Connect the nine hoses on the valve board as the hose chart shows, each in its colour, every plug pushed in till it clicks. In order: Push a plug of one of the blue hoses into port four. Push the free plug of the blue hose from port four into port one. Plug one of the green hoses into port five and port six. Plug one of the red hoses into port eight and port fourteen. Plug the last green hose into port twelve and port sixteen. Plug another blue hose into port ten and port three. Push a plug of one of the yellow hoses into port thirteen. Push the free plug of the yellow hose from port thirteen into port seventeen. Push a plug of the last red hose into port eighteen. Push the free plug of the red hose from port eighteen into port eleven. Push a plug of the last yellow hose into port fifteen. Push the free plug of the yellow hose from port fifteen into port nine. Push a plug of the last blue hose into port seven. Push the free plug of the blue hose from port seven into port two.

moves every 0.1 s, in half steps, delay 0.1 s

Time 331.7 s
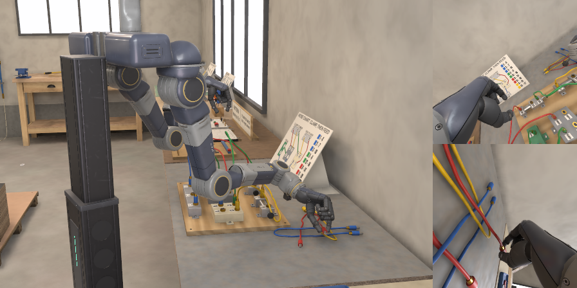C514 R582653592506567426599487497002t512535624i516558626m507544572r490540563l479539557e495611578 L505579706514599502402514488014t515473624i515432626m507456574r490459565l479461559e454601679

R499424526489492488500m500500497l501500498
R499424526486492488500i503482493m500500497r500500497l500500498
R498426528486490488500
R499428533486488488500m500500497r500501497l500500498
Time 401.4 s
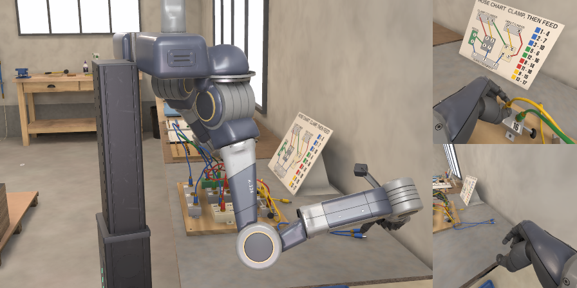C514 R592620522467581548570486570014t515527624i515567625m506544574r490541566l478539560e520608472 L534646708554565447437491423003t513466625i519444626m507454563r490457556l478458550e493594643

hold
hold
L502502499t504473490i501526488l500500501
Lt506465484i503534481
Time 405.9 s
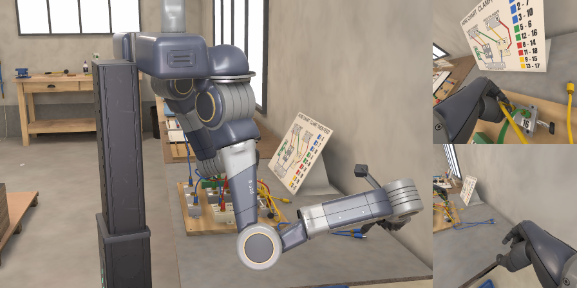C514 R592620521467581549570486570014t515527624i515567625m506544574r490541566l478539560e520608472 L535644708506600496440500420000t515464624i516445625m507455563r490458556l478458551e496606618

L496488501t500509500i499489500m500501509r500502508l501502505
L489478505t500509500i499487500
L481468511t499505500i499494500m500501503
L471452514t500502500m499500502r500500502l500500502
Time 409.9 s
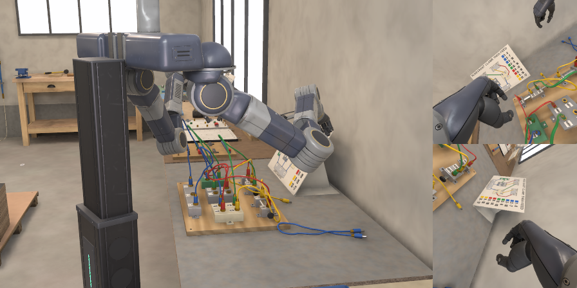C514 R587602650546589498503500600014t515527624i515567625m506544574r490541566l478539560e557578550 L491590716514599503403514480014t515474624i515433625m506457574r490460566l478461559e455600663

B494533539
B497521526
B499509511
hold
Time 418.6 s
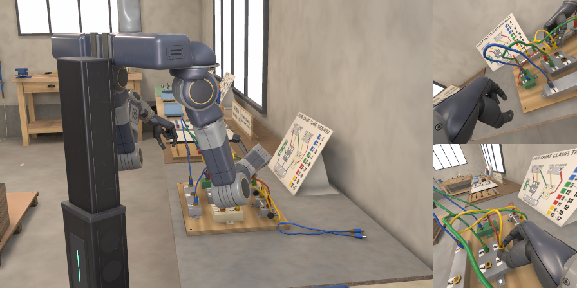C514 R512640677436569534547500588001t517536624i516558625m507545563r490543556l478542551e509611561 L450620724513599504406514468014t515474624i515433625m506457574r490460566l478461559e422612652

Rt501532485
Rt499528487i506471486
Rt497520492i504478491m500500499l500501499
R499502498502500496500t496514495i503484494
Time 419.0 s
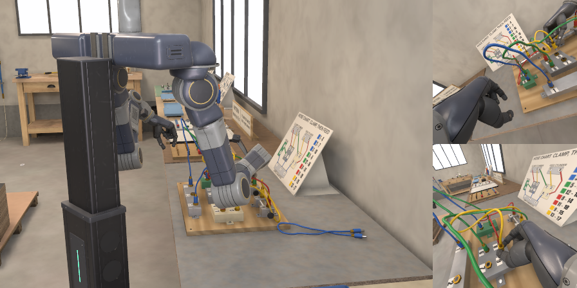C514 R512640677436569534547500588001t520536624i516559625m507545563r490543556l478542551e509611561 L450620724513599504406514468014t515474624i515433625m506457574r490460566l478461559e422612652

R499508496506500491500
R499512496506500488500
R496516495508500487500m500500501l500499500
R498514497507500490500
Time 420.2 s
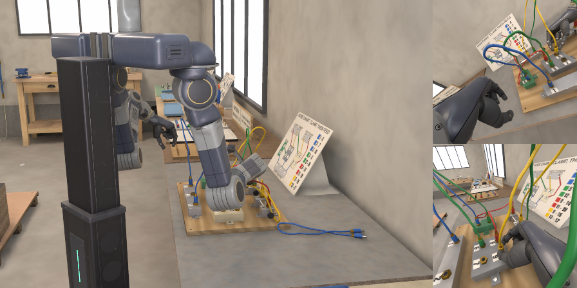C514 R512646676443573538546490588002t517535624i520559626m507545563r490543555l477542550e505612559 L450620724513599504406514468014t515474624i515433625m506457574r490460566l478461559e422612652

R499506498t503532485i506467483 L500500500
hold
hold
hold
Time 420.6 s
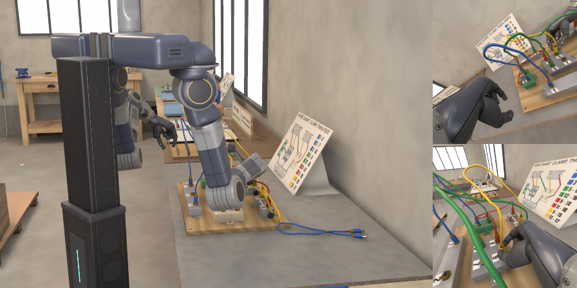C514 R512646676443573539546490588001t516535624i516558625m507545563r490543555l477542550e505612559 L450620724513599504406514468014t515474624i515433625m506457574r490460566l478461559e422612652

hold
hold
R497510500
R497514500
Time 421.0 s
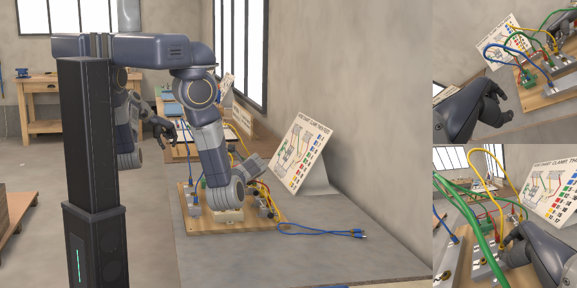C514 R512646676443572539546489588001t516535624i516558625m507545563r490543555l477542550e505612559 L450620724513599504406514468014t515474624i515433625m506457574r490460566l478461559e422612652

R498518497
R496520495
R496516495
hold
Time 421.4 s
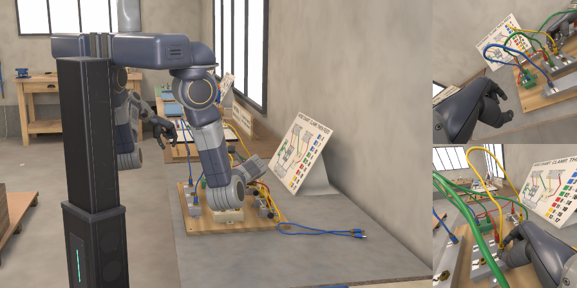C514 R512647677443572539546489588001t519536624i516558625m507545563r490543555l477542550e505612559 L450620724513599504406514468014t515474624i515433625m506457574r490460566l478461559e422612652

R496514495497500500500t499531485i507467482
hold
hold
hold
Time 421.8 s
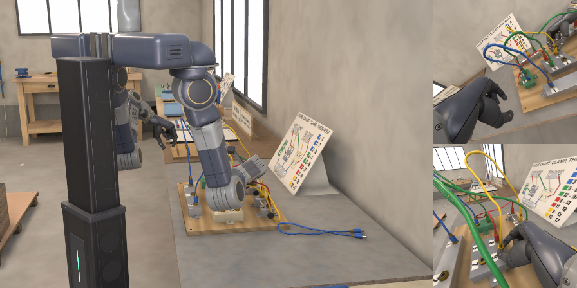C514 R512647676443572539547489588001t519536624i516559625m507545563r490543555l477542550e505612559 L450620724513599504406514468014t515474624i515433625m506457574r490460566l478461559e422612652

hold
hold
R495506496492498493500t498522491i505475489
R496500498488498487500t499507498i501492498
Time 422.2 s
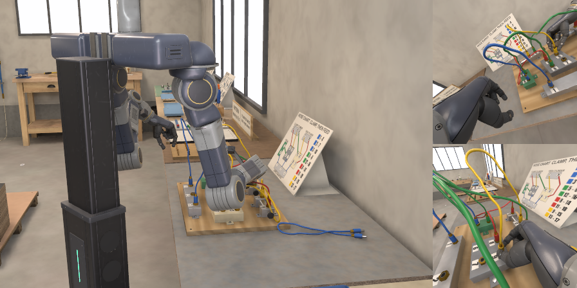C514 R512647676444573539547489588001t519536624i516559625m507545563r490543555l477542550e505612559 L450620724513599504406514468014t515474624i515433625m506457574r490460566l478461559e422612652

R494498499486500481500t500499500i500501500
R491496502482500476500t501498500i500502500
R488488501479500471500t500498500i500503500
R490476503478500467500
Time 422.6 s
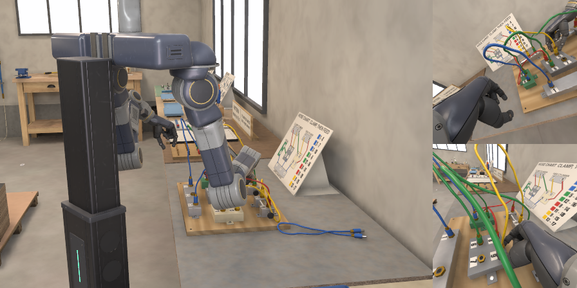C514 R512647677456585529545493589005t519534624i516561626m507545563r490543555l477542550e507612561 L450620724513599504406514468014t515474624i515433625m506457574r490460566l478461559e422612652

R492474503477500465500
R492478503476500463500
R492486503476500463500t498499500m500498503r500498504l501499503
R494494502477500465500t496503501i500495500m500498512r500497511l501497509
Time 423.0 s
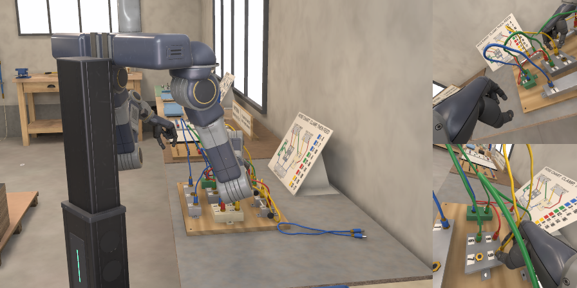C514 R511642677481597512544497590006t519533624i516563626m507545563r490543555l477542550e512609568 L450620724513599504406514468014t515474624i515433625m506457574r490460566l478461559e422612652

R497498500486500478500i500494500
Rt498504500i501493500l501499506
Rt499506500i501493500
Rt500506499i500498499
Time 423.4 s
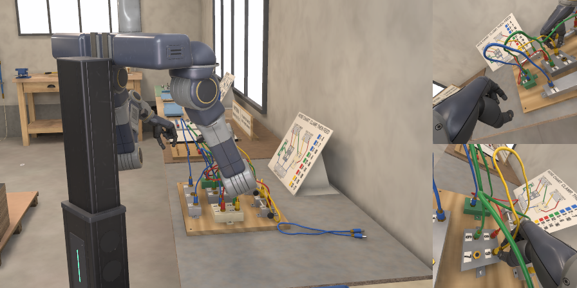C514 R511642677494600504544499590000t515535625i516558626m507543574r490540566l478539559e515607575 L450620724513599504406514468014t515474624i515433625m506457574r490460566l478461559e422612652

Ri501494498m500501499
Rt501511497i502487496m500500498r500500498l500500499
Rt501515495i503482495m500500497r500500497l501500497
R499502498t501516495m500500497
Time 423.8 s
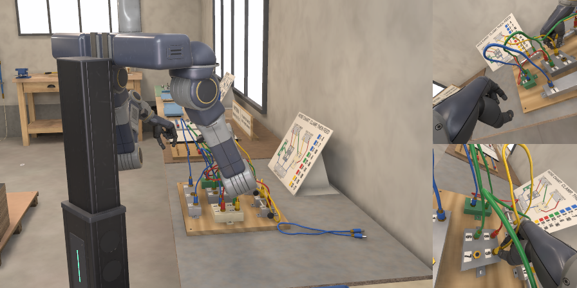C514 R511642677494600504543499590000t515537625i516556627m507543573r490540565l479539559e515607575 L450620724513599504406514468014t515474624i515433625m506457574r490460566l478461559e422612652

R499508496i503483494m500500497r500500497
R500516493i503483494m500500497r500500497l501500497e504500495
R500524493m500500497
R500530493m500500497r500500497
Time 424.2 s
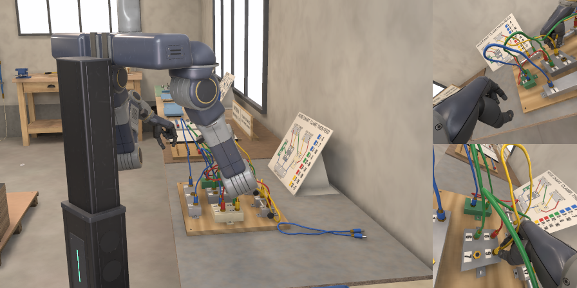C514 R511643677494600505543498590000t515537625i517555627m507543569r490540562l479539555e515607574 L450620724513599504406514468014t515474624i515433625m506457574r490460566l478461559e422612652

R498536491m500500497r500501497l500500498
R497540490
R497544490t501514496i501486495m500500497r500501497l500501498
R497540490t502511497i501488496m500501498r500501498l500501499
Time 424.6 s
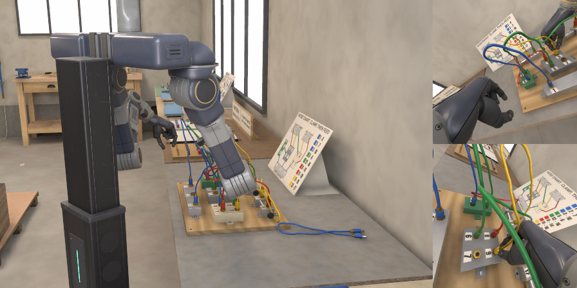C514 R511644677494600507543497590000t514537625i517555627m507543566r490541559l479539553e514607573 L450620724513599504406514468014t515474624i515433625m506457574r490460566l478461559e422612652

hold
Rt502511497m500500501r500501501l500501501
R497540490493500500500
hold
R497536490t501508497i501491497m500500501r500500501l500500501
R500518493t500503499i500497499m500501500r500499500l500499500
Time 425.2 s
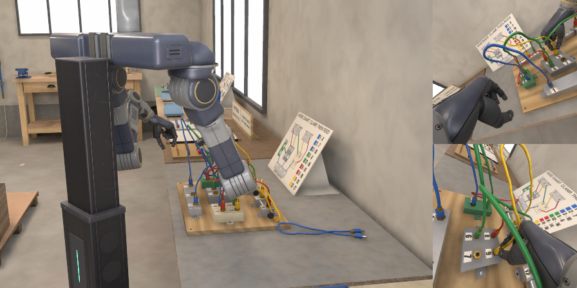C514 R511644677495600507543496590000t514537625i517555627m507544566r490542559l479541553e514607573 L449620724513599504406514468014t515474624i515433625m506457574r490460566l478461559e422612652

R502500496t500499500i500501500m500500499r500500499l500500499
R503492498t500497500i500501500m500500499l500500499
R504488495t500497500i500503500
R509478488t500496500i500504500
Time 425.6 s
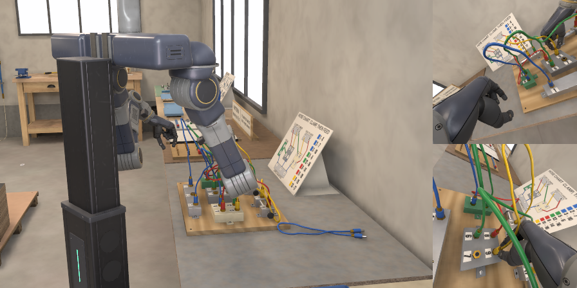C514 R512644677494600504543499590000t514535625i516557627m507544565r490542558l478541553e515607574 L450620725513599504406514468014t515474624i515433625m506457574r490460566l478461559e422612653

R516470481t501490500i499511499m500499503r500500502l501499502
R520454473t501492500m500498504r500500504l501498503
R522442466t501495499i499506499m500500507r500499503l501499505 L499496498
R512446472 L500482497
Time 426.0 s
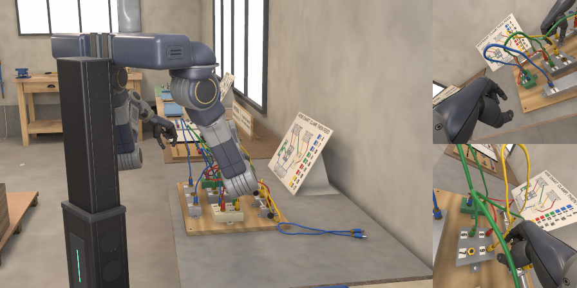C514 R514639675494600504543499590009t514529625i516563626m507543567r490542559l479540553e516607572 L450620724513599504406514468014t515474624i515433625m506457574r490460566l478461559e422612652

R500452480r500500502l500500503 L502462496
R493434478499498498500m499500502r500500503e522486509 L505432496504504502500
R490412470499496496500m499500502r500500502l500500502e532480516 L509408498507508502500
R492404469497494492500r500500502 L516404495507512502500
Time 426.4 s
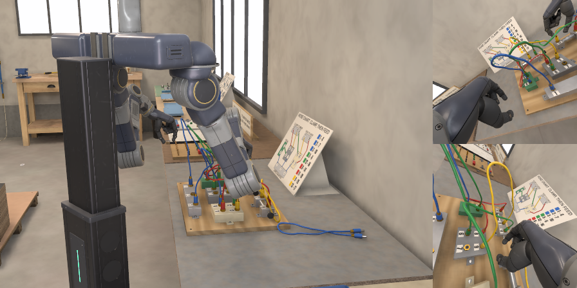C514 R516626669494600504543499590014t515527624i515567626m507544572r490541562l479539558e518606572 L450614724513599505406514469014t515474624i515433625m506457574r490460566l478461559e423610657

R493406470496492491500r500500502 L522406493510514503500e504468566
R495400474495490486500 L537408493512520503500e480468564
R499392476494486482500r500499501 L553414491516526505500e477462567
R508390484494482475500 L572434490521530505500e485466553
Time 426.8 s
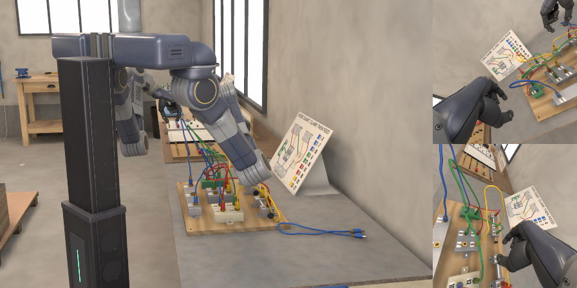C514 R515603662503600501537498593014t515527624i515567626m506543574r490541565l479539559e526599579 L456590724511599512403513482014t515474624i515433625m506457574r490460566l478461559e423603672

R522394493492478469500 L591458488523534501500e488474538
R540416510493474463500 L602486487524536499500e497486520
R558446529495470456500 L607510486526536498500
R570484545498468454500 L605524488525536497500
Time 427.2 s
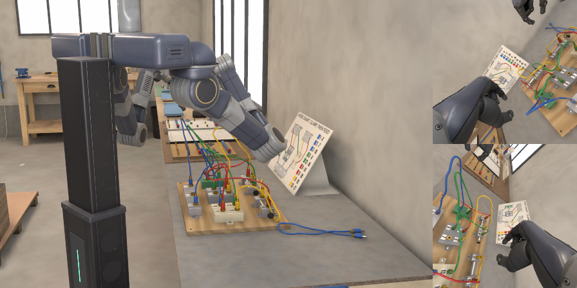C514 R520580662526597499521496598014t515526624i515567626m506543574r490540566l479539559e537583590 L475580722513596526401511508014t515474624i515433625m506457574r490460566l478461559e421597681

R576518556501470454500 L599530487524534495500
R570544558504472455500 L581526488520526493500
R559560553506472458500e507522455 L556516491514518495500
R544556540506478468500e502522459 L529508496
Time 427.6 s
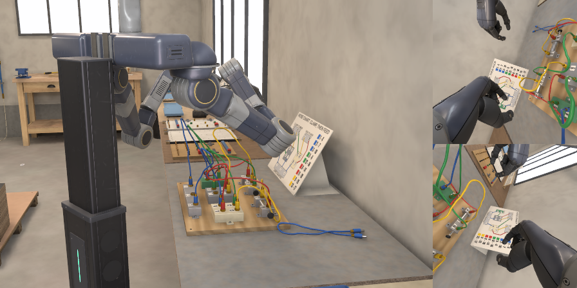C514 R536580672553584506499494600014t515527624i515567626m506543574r490540566l479539559e542580586 L494585721522591536406510532014t515474624i515433625m506457574r490460566l478461559e426598679

R528544524506486481500e498520470 L510502497503502498500
R511528512505492489500
R502510503
hold
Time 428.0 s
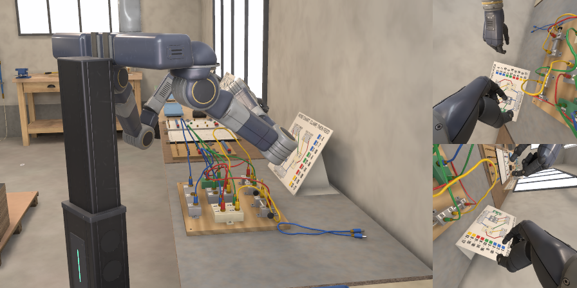C514 R545591681569571517483493598014t515526624i515567626m506543574r490540566l479539559e542584580 L501587720525589539408510538014t515474624i515433625m506457574r490460566l478461559e427598678

hold
hold
B501500496
B504499487
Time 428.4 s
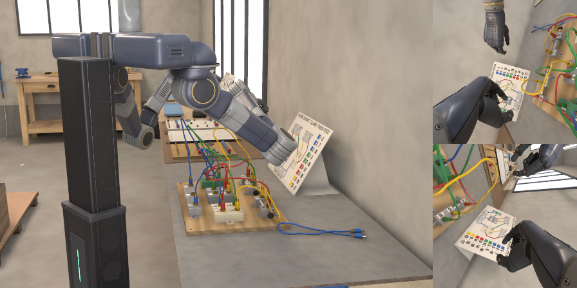C514 R545591681569570517483492598014t515526624i515567626m506543574r490540566l479539559e542584580 L501587720526588539408510538014t515474624i515433625m506457574r490460566l478461559e427598678

B508498474
B512497461
B515496450
B518494441
